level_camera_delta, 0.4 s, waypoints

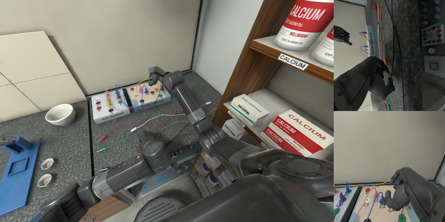R -101 420 618, -62 73 27, 1 -34 94, 10, tips 17 29 107, 18 64 108, 7 43 74, -10 40 66, -22 39 59. L -121 558 281, -67 73 11, -25 -9 -96, 2, tips 18 -34 106, 18 -57 108, 6 -45 63, -10 -43 56, -22 -42 51. Base. Camera 572, 0 74 67, 100 0 0

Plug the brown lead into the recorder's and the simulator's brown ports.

R545537437528515494501t500501500i500500500m500500500r500500499l500500500 L475491486484528492498t500497498i501504498m500500500r500500501l500500500 B500500500
